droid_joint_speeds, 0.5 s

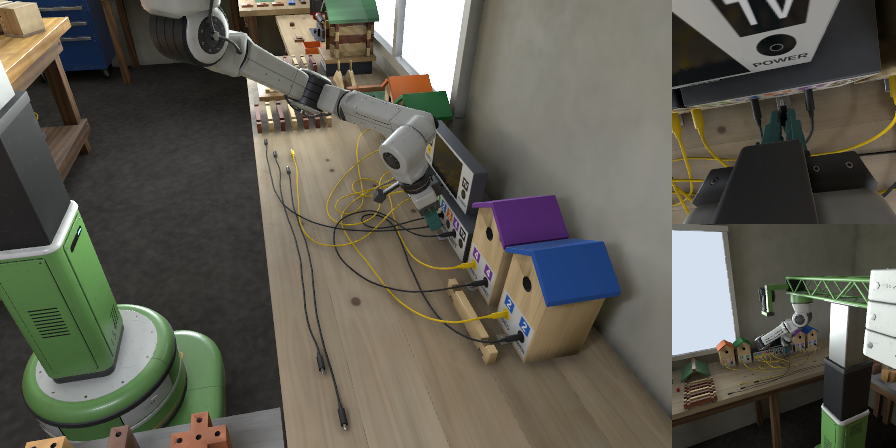R joints -45 57 95 103 -35 -79 -60, 821 -104 51, 43 0 -90, 0 -100 0, 11. Torso joints 527. Base. Camera 422 -940 712, 15 79 -60, 98 -19 0

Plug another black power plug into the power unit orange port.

[0.08, 0.04, -0.05, -0.16, -0.06, 0.07, 0.06, 1.00, -0.001, 0.000, 0.000, 0.000]
